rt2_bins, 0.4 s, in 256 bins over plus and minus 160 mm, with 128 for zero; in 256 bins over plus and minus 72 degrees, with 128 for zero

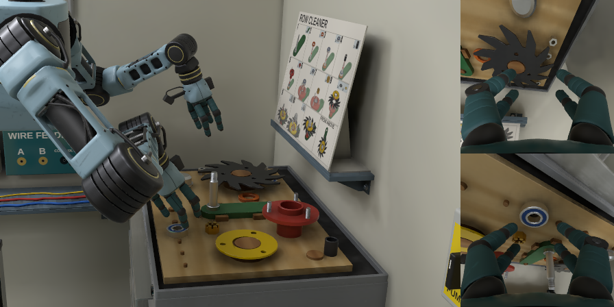R 351 -46 62, 40 22 -89, -48 88 0, 56, tips 19 -36 131, 19 37 131, -19 36 131, -19 -36 131. L 463 285 172, 36 7 -93, -18 98 0, 58, tips 19 35 131, 19 -39 131, -19 -39 131, -19 39 131. Base. Camera 217 -1198 563, 19 93 -30, 98 -19 4

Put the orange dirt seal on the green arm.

0 128 128 128 128 128 128 127 128 128 128 128 128 128 128 128 128 128 128 128 128 128 128 128 128 128 172 128 123 128 128 134 128 128 134 128 128 122 128 128 128 128
